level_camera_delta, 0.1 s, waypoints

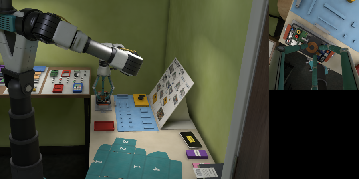R -151 819 1785, -3 100 6, 10 6 -99, 39, tips 0 -31 199, 19 14 198, -19 14 198. Base. Camera 1677, 2 39 92, 100 -4 0

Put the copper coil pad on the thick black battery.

R500500500501499500486t500509498i497495499m502495499 B500500500
